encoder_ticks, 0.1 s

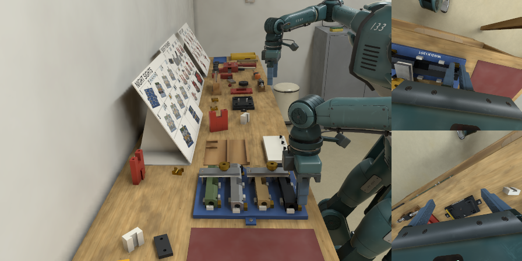R joints 116 71 -118 117 -85 83 -129, 390 -331 123, 0 0 -100, 15 99 0, 110. L joints 87 91 -101 125 -98 78 -138, 315 390 44, -1 0 -100, -13 99 0, 13. Torso joints 411. Base. Camera 387 1065 510, 22 -89 -41, -98 -21 -6
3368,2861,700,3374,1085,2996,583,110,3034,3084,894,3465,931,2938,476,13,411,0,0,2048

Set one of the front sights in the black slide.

3368,2860,700,3373,1085,2996,583,110,3033,3083,894,3464,928,2934,471,23,411,0,0,2048
